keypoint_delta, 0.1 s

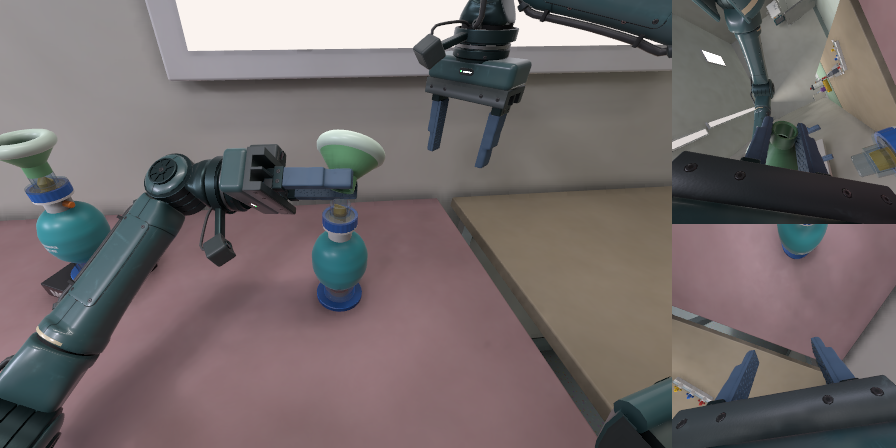R 177 183 431, 1 100 0, -66 1 75, 68. L 9 172 307, 98 -10 -17, 19 72 66, 29. Base. Camera 432, 0 59 80, 100 0 0

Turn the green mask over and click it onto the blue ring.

R500500500 L497512530493461487503515516
